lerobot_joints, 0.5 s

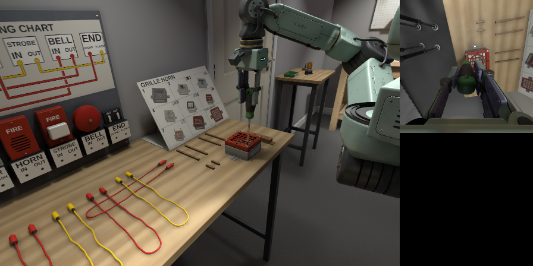R joints 69 112 -56 111 -55 111 -37, 583 -40 236, 0 0 -100, 100 4 0, 31. Torso joints 615. Base. Camera 131 483 449, 73 -52 -44, -60 -80 -6
{"j1.pos": 68.7, "j2.pos": 111.7, "j3.pos": -55.8, "j4.pos": 110.9, "j5.pos": -55.4, "j6.pos": 110.8, "j7.pos": -37.0, "grip.pos": 26, "t1.pos": 614.9, "forward.pos": 0.0, "left.pos": 0.0, "turn_left.pos": 0.0}

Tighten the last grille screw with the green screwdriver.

{"j1.pos": 68.9, "j2.pos": 111.1, "j3.pos": -55.3, "j4.pos": 110.8, "j5.pos": -55.5, "j6.pos": 111.4, "j7.pos": -104.4, "grip.pos": 18, "t1.pos": 614.3, "forward.pos": 0.0, "left.pos": 0.0, "turn_left.pos": 0.0}
